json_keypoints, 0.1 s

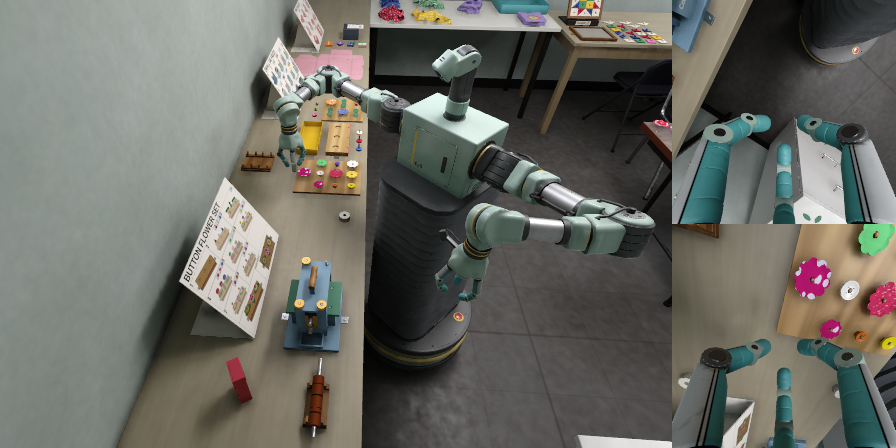R 299 -490 125, 0 4 -100, -48 88 4, 36, tips 0 -26 147, 22 13 147, -22 13 147. L 390 328 235, 4 -9 -100, -93 -37 -1, 36, tips 0 26 147, 22 -13 146, -23 -13 147. Base. Camera 1017 582 1056, -47 -54 -70, -75 66 0
{"right": {"points": [299.6, -494.9, 244.9, 312.9, -514.3, 124.0, 286.1, -465.5, 126.0], "thumb": [0.0, -25.8, 146.8], "index": [22.3, 13.0, 146.7], "middle": [-22.4, 13.0, 146.6]}, "left": {"points": [385.4, 338.7, 354.7, 364.6, 318.1, 235.0, 416.3, 338.8, 235.4], "thumb": [0.0, 25.6, 146.6], "index": [22.4, -13.0, 146.3], "middle": [-22.6, -13.0, 146.7]}, "base": [0.0, 0.0, 0.000]}

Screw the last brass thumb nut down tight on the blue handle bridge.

{"right": {"points": [264.3, -548.8, 237.6, 278.5, -569.0, 116.9, 249.1, -521.6, 118.4], "index": [22.2, 12.9, 146.8], "middle": [-22.4, 13.2, 146.6]}, "left": {"points": [385.5, 339.0, 354.6, 364.7, 318.3, 235.0, 416.2, 339.0, 235.3], "thumb": [0.0, 25.5, 146.6], "index": [22.5, -13.5, 146.3], "middle": [-22.6, -12.8, 146.7]}, "base": [-0.1, 0.0, 0.000]}
